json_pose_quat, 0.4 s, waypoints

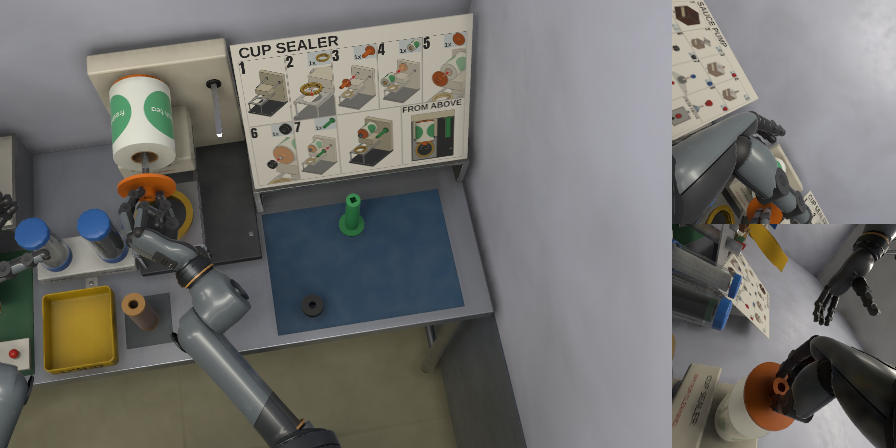R 598 -167 1058, 96 -27 -2, 25 86 45, 19, tips 17 27 124, 25 64 125, 6 60 124, -14 43 56. L 562 8 1204, 28 -95 16, -96 -27 9, 96, tips 17 13 122, 29 -106 123, 6 -107 125, -18 -107 121. Base. Camera 15 -227 2228, 32 -16 -93, -44 -90 1
{"right": {"position": [0.598, -0.167, 1.058], "rotation": [0.696, 0.258, 0.667, 0.065], "gripper": 0.019, "thumb": [0.017, 0.027, 0.124], "index": [0.025, 0.064, 0.125], "middle": [0.006, 0.060, 0.124], "ring": [-0.014, 0.043, 0.056]}, "left": {"position": [0.562, 0.008, 1.204], "rotation": [0.483, 0.535, -0.365, 0.589], "gripper": 0.096, "thumb": [0.017, 0.013, 0.122], "index": [0.029, -0.106, 0.123], "middle": [0.006, -0.107, 0.125], "ring": [-0.018, -0.107, 0.121]}, "base": [0.000, 0.000, 0.000]}

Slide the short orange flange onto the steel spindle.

{"right": {"position": [0.606, -0.170, 1.058], "gripper": 0.004, "thumb": [0.019, 0.042, 0.119], "index": [0.024, 0.054, 0.122], "middle": [0.006, 0.055, 0.122]}}
